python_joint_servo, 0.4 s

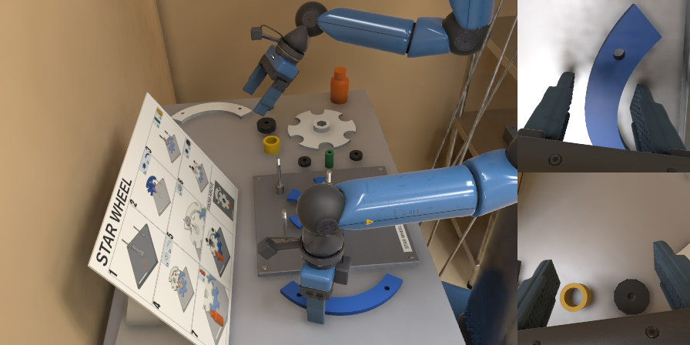R joints 21 -14 111 23 -64 143, 471 -278 967, 62 14 -77, 22 -98 0, 90. L joints 3 -7 96 0 -89 156, 387 231 864, 0 0 -100, -36 -93 0, 55. Torso joints 832. Base. Camera 473 755 1611, 0 -76 -65, -100 5 -7
right.servo_j([0.358, -0.242, 1.938, 0.403, -1.122, 2.495])
right.gripper.move(0.090)
left.servo_j([0.047, -0.125, 1.671, -0.002, -1.549, 2.725])
left.gripper.move(0.055)
torso.move(0.832)
base.move(0.000, 0.000, 0.000)

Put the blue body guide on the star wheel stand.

left.gripper.move(0.015)
